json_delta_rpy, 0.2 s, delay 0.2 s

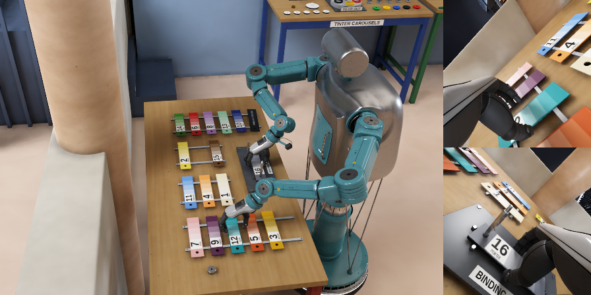R 401 -1 27, 0 -1 -100, 100 0 0, 40, tips 15 19 124, 21 74 125, 4 74 125. L 562 357 43, 0 1 -100, -100 1 0, 51, tips 15 -14 125, 21 -80 125, 4 -80 125. Base. Camera 822 1532 1333, -13 -78 -61, -99 15 2

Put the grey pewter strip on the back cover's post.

{"right": {"grip": 0.49, "thumb": {"thumb_x": -0.1, "thumb_y": -2.2, "thumb_z": 0.2}, "index": {"index_x": 0.1, "index_y": 1.6, "index_z": 0.2}, "middle": {"middle_x": 0.0, "middle_y": 3.2, "middle_z": 0.2}}}
